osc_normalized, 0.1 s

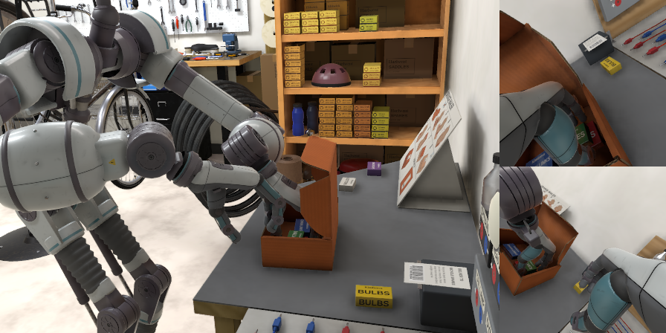R 658 -349 176, 22 15 -97, 80 53 26, 50, tips 21 23 153, 29 93 155, 6 93 154. L 682 -143 44, 0 0 -100, -99 -15 0, 52, tips 21 -20 154, 30 -92 155, 5 -94 154. Base. Camera 993 -1142 591, -36 87 -32, 93 37 -6

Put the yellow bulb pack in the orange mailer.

[0.000, 0.000, 0.000, 0.000, 0.000, 0.000, 0.16, 0.000, 0.000, 0.000, 0.000, 0.000, 0.000, 0.000, 0.000, 0.000, 0.000, 0.000, 0.000, 0.000, 0.000, 0.000, 0.18, 0.000, 0.000, 0.000, 0.000, 0.000, 0.000, 0.000, 0.000, 0.000, 0.000, 0.000, 0.000]
